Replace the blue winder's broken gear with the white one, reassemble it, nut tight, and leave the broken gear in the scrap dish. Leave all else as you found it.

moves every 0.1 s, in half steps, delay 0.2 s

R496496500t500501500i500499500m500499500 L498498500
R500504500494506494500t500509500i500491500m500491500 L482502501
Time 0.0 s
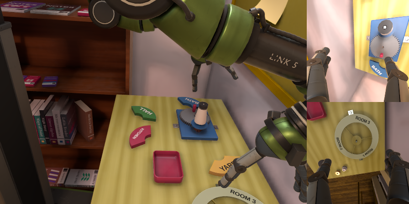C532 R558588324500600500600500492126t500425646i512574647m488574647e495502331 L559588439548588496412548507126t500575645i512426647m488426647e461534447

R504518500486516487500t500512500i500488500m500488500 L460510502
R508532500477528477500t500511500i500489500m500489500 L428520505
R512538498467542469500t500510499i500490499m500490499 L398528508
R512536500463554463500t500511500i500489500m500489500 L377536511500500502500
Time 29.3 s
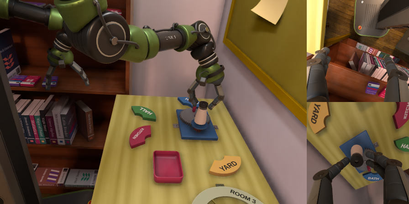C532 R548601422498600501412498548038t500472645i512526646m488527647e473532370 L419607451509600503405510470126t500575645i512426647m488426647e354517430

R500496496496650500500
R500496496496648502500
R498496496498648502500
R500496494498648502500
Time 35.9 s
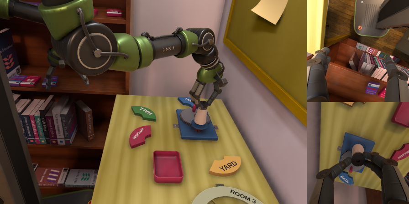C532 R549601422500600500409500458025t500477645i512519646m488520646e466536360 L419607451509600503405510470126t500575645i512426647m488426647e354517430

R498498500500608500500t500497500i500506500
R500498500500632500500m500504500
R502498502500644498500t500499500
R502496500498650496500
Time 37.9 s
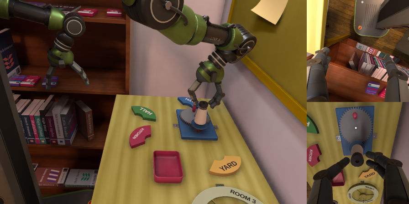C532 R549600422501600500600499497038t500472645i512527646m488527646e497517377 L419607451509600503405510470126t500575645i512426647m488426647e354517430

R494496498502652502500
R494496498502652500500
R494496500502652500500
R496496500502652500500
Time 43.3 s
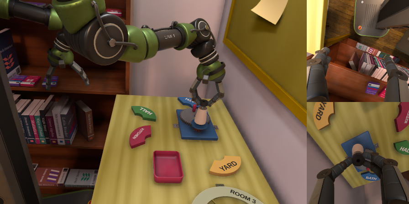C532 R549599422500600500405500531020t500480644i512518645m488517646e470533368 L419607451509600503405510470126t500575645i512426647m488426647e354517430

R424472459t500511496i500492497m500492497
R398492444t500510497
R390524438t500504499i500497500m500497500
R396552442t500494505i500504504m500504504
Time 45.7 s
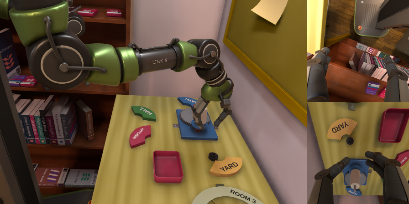C532 R550603395499600500402499480035t500473646i512526647m488526647e457539350 L419607451509600503405510470126t500575645i512426647m488426647e354517430

R523584483
R508566492
R500540498
hold
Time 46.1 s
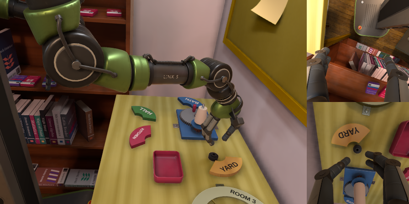C532 R557615390500600500404499471035t500473646i512526647m488526647e464538352 L419607451509600503405510470126t500575645i512426647m488426647e354517430

R498506500
hold
hold
hold
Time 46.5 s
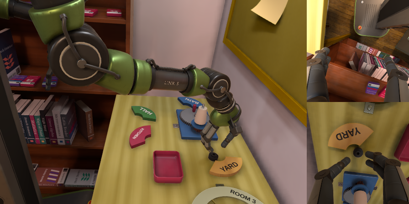C532 R557620390500600500404500471035t500473646i512526647m488526647e465537352 L419607451509600503405510470126t500575645i512426647m488426647e354517430

hold
R500516498t500501500i500499500m500499500
R500534498t500502500m500498500
R500548498
R498552500m500499500
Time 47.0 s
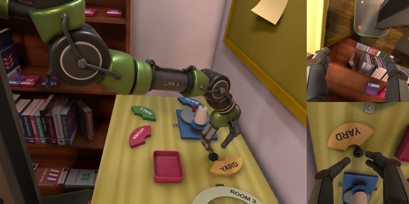C532 R557621390500600500404500471035t500473646i512525647m488526647e465537352 L419607451509600503405510470126t500575645i512426647m488426647e355517430

R498544500
R498534500
hold
R498508500
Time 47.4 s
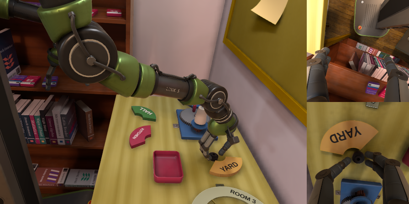C532 R557629390500600500404500471032t500475646i512525647m488524647e469536354 L419607451509600503405510470126t500575645i512426647m488426647e354517430

hold
Rt500499500
Ri500499500
hold
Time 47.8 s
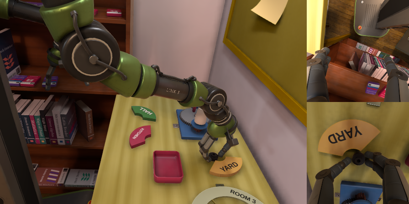C532 R557631390500600500404500471032t500475646i512525647m488524647e470536354 L419607451509600503405510470126t500575645i512426647m488426647e355517430

Rt500504500i500495500m500496500
R498502498t500505500m500495500
Rt500505500i500495500m500495500
Rt500505500i500495500m500495500
Rt500501500i500494500m500499500
Rt500503499i500498499m500498499
R496502498t500506497i500496498m500496498
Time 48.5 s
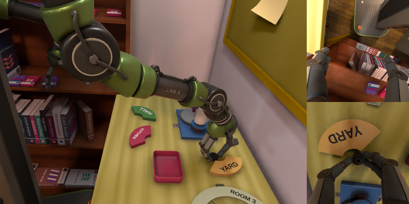C532 R558630390500600500404500471024t500479646i512520647m488520647e470536354 L419607451509600503405510470126t500575645i512426647m488426647e355517430

Rt500508497m500495498
Rt500507498i500496499
R498498500
R498484500
R498468500500502500500
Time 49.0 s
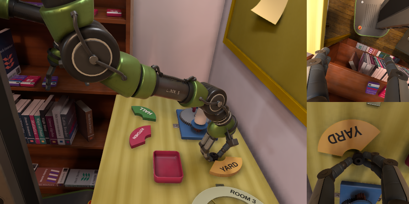C532 R557631390500600500404500471023t500480645i512520646m488519646e470536354 L419607451509600503405510470126t500575645i512426647m488426647e355517430

R496444500500512500500
R492430498500526500500
R482434495500548500500
R472448495500566500500
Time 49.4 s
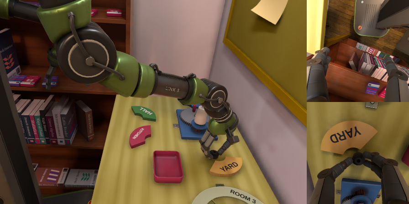C532 R557627390500600500404500473023t500480645i512520647m488520646e468537353 L419607451509600503405510470126t500575645i512426647m488426647e355517430

R462466493502578500500
R458476490502584498500
R454486490506586496500
R450494488510586494500
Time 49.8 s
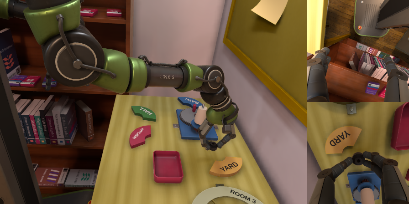C532 R553618389499600500400499503023t500480645i512520647m488520646e462538352 L419607451509600503405510470126t500575645i512426647m488426647e355517430

R448498488514584495500
R445498486518584495500
R445498486522582497500
R443500486526582497500
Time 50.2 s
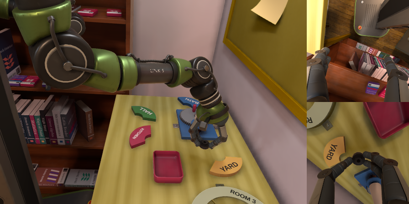C532 R546617388502600505412500548023t500480645i512520647m488520646e457539350 L419607451509600503405510470126t500575645i512426647m488426647e355517430

R442500488530580499500
R443500486534580499500
R443500486536578501500t500505499i500495498
R441500484538576503500
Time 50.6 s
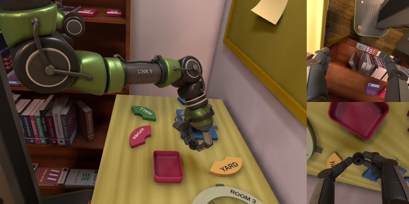C532 R537616386509598516442492581023t500480645i512520647m488520646e451539347 L419607451509600503405510470126t500575645i512426647m488426647e355517430

R441500486542574508500
R441502486544574510500
R443502486548572512500
R443502486549570514500
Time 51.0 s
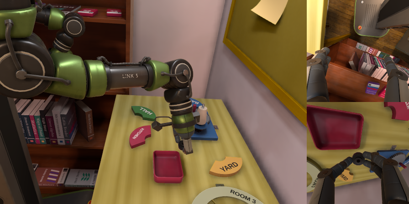C532 R528616384518594530480473594023t500479645i512520646m488519646e442540341 L419607451509600503405510470126t500575645i512426647m488426647e355517430

R443500486551566516500
R445500486553564518500
R445502486555562522500
R444502488557560524500
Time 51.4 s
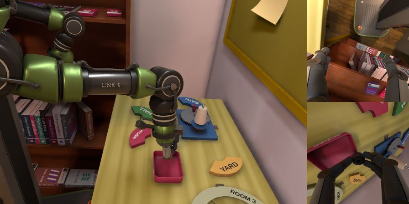C532 R519617382527585546518449584023t500479645i512520646m488519646e431538337 L419607451509600503405510470126t500575645i512426647m488426647e355517430

R444502488559556526500
R446502488559554528500
R448502488561550530500
R450502488563548532500
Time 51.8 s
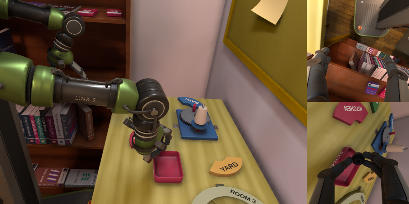C532 R510617380535572560550432553023t500479645i512520646m488519646e420536338 L419607451509600503405510470126t500575645i512426647m488426647e355517430

R452502490565544535500
R456502490565542537500
R458504492565538539500
R460506492566536543500
